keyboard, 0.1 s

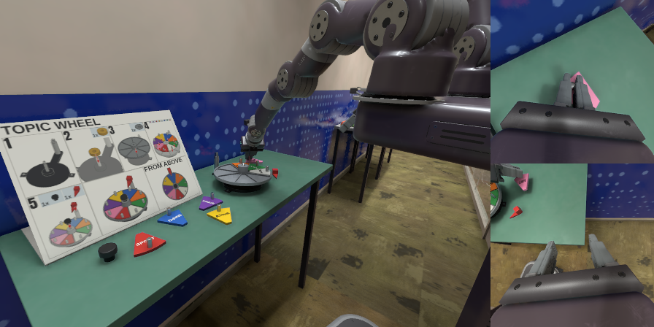R 438 175 1033, -55 78 28, 45 0 89, 62. L 25 311 1023, -11 73 68, 99 0 16, 10. Base. Camera 361, 1 32 95, 100 -3 0

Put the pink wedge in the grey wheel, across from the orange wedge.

L> a1 r10 s11 q4 x10
